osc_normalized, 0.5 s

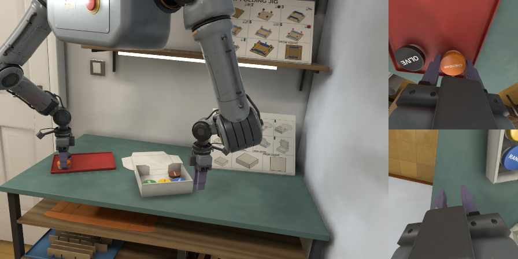R 293 -126 95, 0 0 -100, 58 82 0, 34. L 121 480 32, 0 0 -100, -57 -82 0, 52. Base. Camera -521 -678 603, 77 56 -30, 61 -79 8

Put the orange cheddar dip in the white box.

[0.000, 0.000, 0.000, 0.000, 0.000, 0.000, 0.28, 0.018, -0.031, 0.245, 0.000, 0.000, 0.000, -0.04, 0.000, 0.000, 0.000]
